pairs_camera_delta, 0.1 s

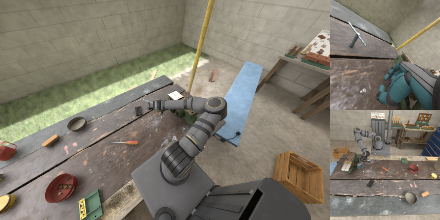R -12 11 866, 2 63 78, 32 -74 59, 8, tips 15 25 91, 15 54 92, 6 36 62. Base. Head -38 52. Camera 1559, 0 -62 -78

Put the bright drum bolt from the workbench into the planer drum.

position x=-14 y=+26 z=+19 rotation rx=+0.5 ry=-1.2 rz=+0.1 grip=+1 thumb thumb_x=+0 thumb_y=+0 thumb_z=+0 middle middle_x=+0 middle_y=+0 middle_z=-1 | head pan=+0.1 tilt=+0.0
